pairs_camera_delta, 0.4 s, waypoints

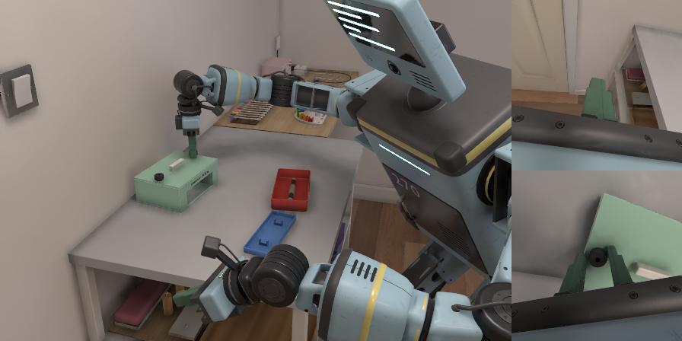R -189 -58 1501, 1 90 43, 11 43 -90, 32. L -125 218 848, -78 30 55, 42 -39 82, 0. Base. Camera 683, 0 -90 -43

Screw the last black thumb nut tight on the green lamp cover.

R: position x=+0 y=+0 z=-1 rotation rx=+0.0 ry=+0.4 rz=+0.1 grip=-32 | L: position x=+0 y=+0 z=+0
